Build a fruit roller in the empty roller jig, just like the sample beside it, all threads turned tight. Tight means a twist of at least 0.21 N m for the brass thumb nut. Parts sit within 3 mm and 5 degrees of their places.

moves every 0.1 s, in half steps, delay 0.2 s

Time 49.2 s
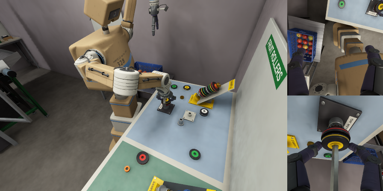C540 R522653414512587548403500525056t500464646i500537647e476565348 L515563495500600500474500403126t500575646i500426647e482502541

R495460459500502502500t500488500i500511500
R514462431500514502500t500490500i500509500
R539472410500526500500t500494500i500506500
R552486397500538500500
R557498392498546500500
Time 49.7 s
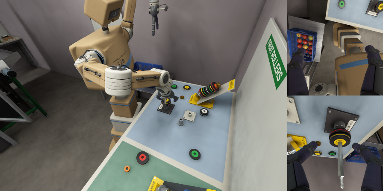C540 R524645402515587547405499532078t500452646i500547647e471561343 L515563496500600500474500403126t500575646i500426647e482502541

R556506386498552500500
R552508385498556498500
R544512382498560498500e485514488
R536516383500560500500
R530518383500558498500
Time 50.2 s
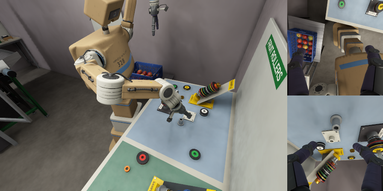C540 R540646371535587536429499571079t500452646i500547647e464563337 L515563495500600500474500403126t500575646i500426647e482502541

R520522381498554498500
R508526382498548500500
R499530391498542500500
R492532416498530498500
R491532443498518498500
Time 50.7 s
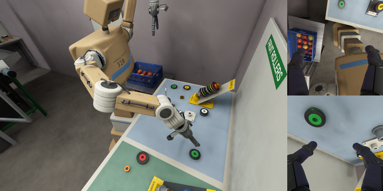C540 R545653337547587515472499596079t500452646i500547647e460569335 L515563495500600500474500403126t500575646i500426647e482502541

R495526473498508500500
R499518494
R500508502
hold
hold
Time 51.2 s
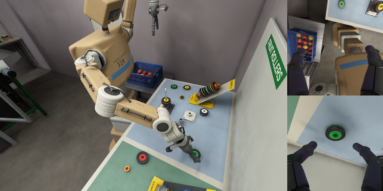C540 R544661326549587509483500599079t500452646i500547647e460575335 L515563495500600500474500403126t500575646i500426647e482502541

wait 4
R498494504
hold
hold
R498496504
hold
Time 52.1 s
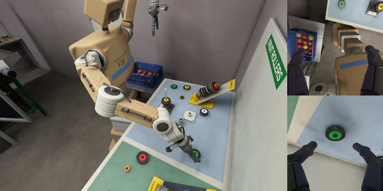C540 R544661326549587508483500599079t500452646i500547647e460575335 L515563495500600500474500403126t500575646i500426647e482502541

R502506504t500506500i500495500
R505522505
R509532505i500495500
R509536505t500501500
R507528505t500507499i500489499
R505516505t500503500i500495500
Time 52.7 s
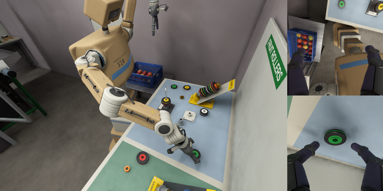C540 R546667326549587509483500599068t500458646i500543647e463579337 L515563495500600500474500403126t500575646i500426647e482502541

R502508504t500510499i500486498
Rt500498500i500504500
hold
Rt500495501i500508501
Ri500506501
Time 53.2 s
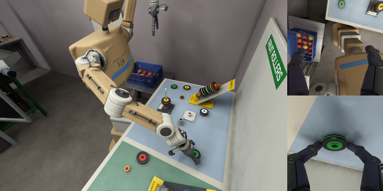C540 R547671327549587508483500599056t500463645i500535646e466583340 L515563495500600500474500403126t500575646i500426647e482502541

Rt500512500i500489500
R498498502t500512500i500488500
R498496502t500512500i500488500
R496488504t500503499i500496499
R496472504500498500500t500509497i500487497
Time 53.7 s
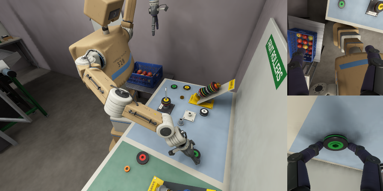C540 R547671326549587509483500599052t500467647i500535647e466583340 L515563495500600500474500403126t500575646i500426647e482502541

R497452506500494500500t500515496i500477494
R493430521500484500500t500518495i500474492e491450487
R485410547500472500500i500473493
R476406570500462500500i500474493
R472412587500452500500
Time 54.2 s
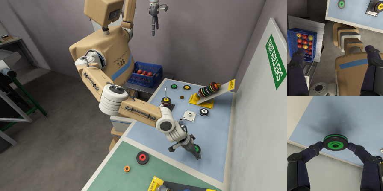C540 R546660330548587513475500597049t500468646i500534646e463576337 L515563495500600500474500403126t500575646i500426647e481502540

R468422601500446500500
R467430609500440502500
R467438609500438502500
R467442613502438500500
R467444615502438500500
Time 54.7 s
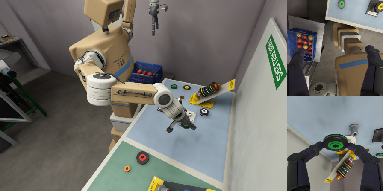C540 R539639355538587533434501575049t500468646i500534646e458561334 L515563495500600500474500403126t500575646i500426647e481502540

R466446617502436502500e538456539
R466448621500438502500
R466452621500442500500
R464458621500448500500
R464462617502456500500
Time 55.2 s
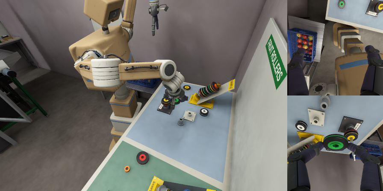C540 R530625386514587548404500528049t500468646i500533646e464549341 L515563495500600500474500403126t500575646i500426647e482502540

R468472599502468502500
R475486574502480502500
R484498549500490500500
R491508525
R495510509502500500500
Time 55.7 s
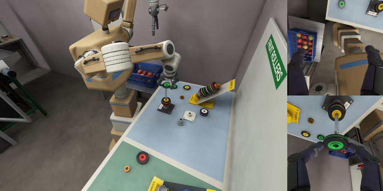C540 R523619412498587550400500496049t500468646i500533646e473544352 L515563496500600500474500403126t500575646i500426647e482502540

hold
hold
hold
hold
hold
hold
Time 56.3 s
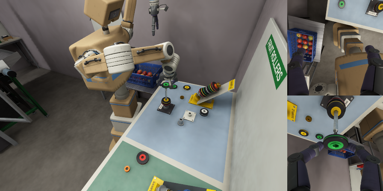C540 R523621414498586550400500496049t500468646i500533646e474545353 L515563496500600500474500403126t500575646i500426647e482502540

R498498498
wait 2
R496498502
hold
R498500502
R498506504498502500500
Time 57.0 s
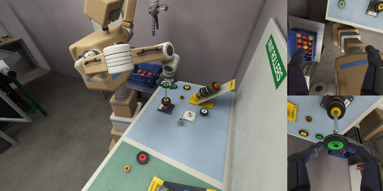C540 R522621413498586550400500496049t500468646i500533646e474545352 L515563495500600500474500403126t500575646i500426647e482502540

R497514506
R498526504498502500500
R498534502
R498530502e509514505
R498526502e507510505
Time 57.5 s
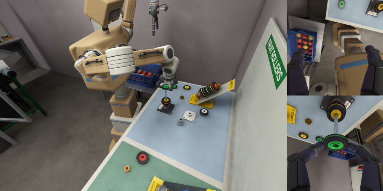C540 R523626414498587549400500497049t500468646i500533646e475547353 L515563496500600500474500403126t500575646i500426647e482502540

R498534502
R496546502
R498558500
R498568500
R498566500
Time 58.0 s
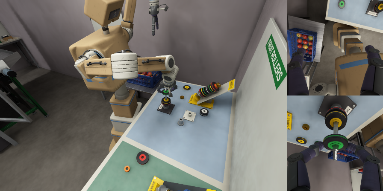C540 R522637414498587549400499497049t500468646i500533646e477552353 L515563496500600500474500403126t500575646i500426647e482502540

R498554500
R498530502
hold
hold
hold
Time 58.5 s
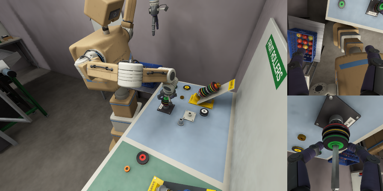C540 R523651414498587549400500497049t500468646i500534646e480562354 L515563495500600500474500403126t500575646i500426647e482502540

Rt500513497i500480495
R498496502t500504499i500493499
R498490502t500499500i500501500
R496480498t500497500i500503500
R498468482t500495500i500505500
R504460464500504500500t500486500i500512500
R534464452502524500500t500488500i500510500
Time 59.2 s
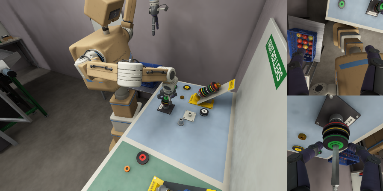C540 R523649414499587549400500497053t500466646i500536646e479561354 L515563496500600500474500403126t500575646i500426647e482502540

R566476451506546499500t500493500i500506500
R581494459508564497500
R584508469508570497500
R583516477509574495500e501536494
R578518485507572493500e506536503
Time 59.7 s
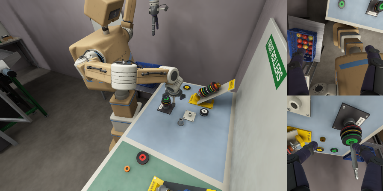C540 R535642402514585550404500527076t500453646i500546646e475560348 L515563495500600500474500403126t500575646i500426647e482502540

R578522487507574493500e515536512
R578526489507574491500
R582530489505572491500
R586534492503570490500
R577536495501558490500
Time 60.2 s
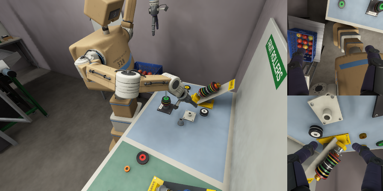C540 R558649396548580535442499582075t500453646i500546646e477570350 L515563495500600500474500403126t500575646i500426647e482502540

R557536498501540492500
R534530502500522496500
R516520504
hold
R498502502
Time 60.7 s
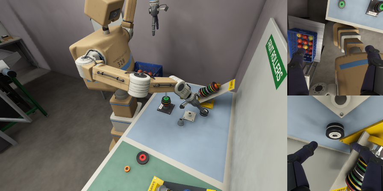C540 R576658393563577512483499599075t500453646i500546646e485581364 L515563496500600500474500403126t500575646i500426647e482502540

hold
hold
R505514505t500505500i500495500
R511532505
R512536503t500505500i500495500
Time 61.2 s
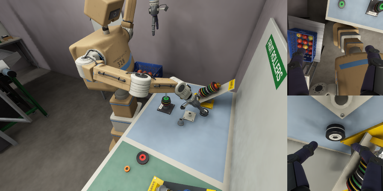C540 R577660393563577511483500599075t500453646i500546646e486582365 L515563496500600500474500403126t500575646i500426647e482502541

R510532503t500501500i500499500
R508524503t500505500i500492500
R504512502t500503500i500497500
Rt500507499i500490499
R496498500t500499500i500501500
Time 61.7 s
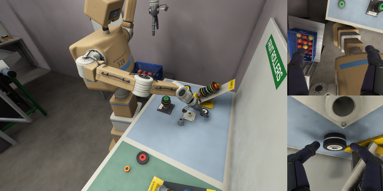C540 R581669394563577511483500599064t500459646i500540647e488589374 L515563496500600500474500403126t500575646i500426647e482502540

Rt500499500
hold
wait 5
Rt500512500i500488500
hold
R496492500t500512500i500488500
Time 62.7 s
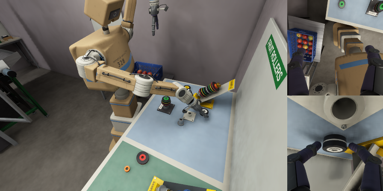C540 R581670394563577511483500599059t500462646i500538647e488590375 L515563496500600500474500403126t500575646i500426647e482502540

R494482499t500502499i500495499
R494464499t500508498i500484496
R494444501500496498500t500514495i500475492
R481418504500488500500t500517495i500474492
R467396508500480500500t500519495i500474492e490422445
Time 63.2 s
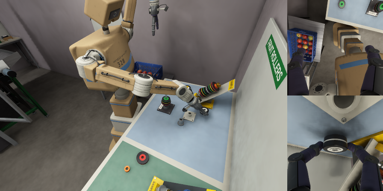C540 R581665394563577511483500598047t500468646i500532647e488588372 L515563496500600500474500403126t500575646i500426647e482502540

R450386512500474500500t500518495e477420435
R436392517500470502500e469428438
R425398522500466502500e462434443
R419402525502462500500e458440447
R410412528502462502500e455448453
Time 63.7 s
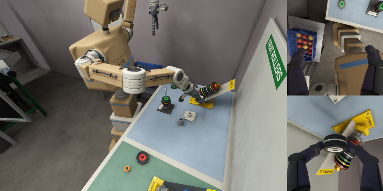C540 R570638397560576524462501593046t500469646i500531647e482570356 L515563496500600500474500403126t500575646i500426647e482502541

R402420529500464502500e454452458
R396432532500464502500e452462460
R391446534500466502500e454472464
R387464535500470502500e454484464
R391484534502474502500e461492473
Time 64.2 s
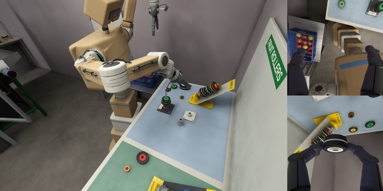C540 R544618406549576542435501576046t500469646i500531647e469556343 L515563495500600500474500403126t500575646i500426647e482502541

R416504529502482502500
R441518519500488502500
R468522512
R487518507
R496508504
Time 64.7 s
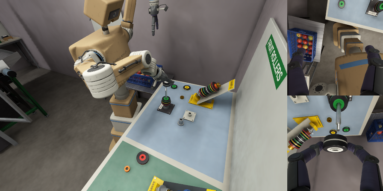C540 R523617412542577549423501564046t500469646i500531647e459554336 L515563495500600500474500403126t500575646i500426647e482502540

hold
R496498502
hold
hold
hold
R500498504
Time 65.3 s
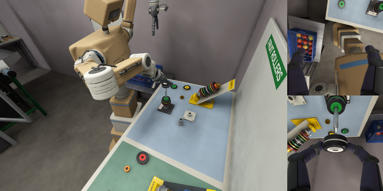C540 R521620413541577550423500563046t500469646i500531647e459556336 L515563495500600500474500403126t500575646i500426647e482502540

hold
R500498504
hold
R498496502
hold
R498504502
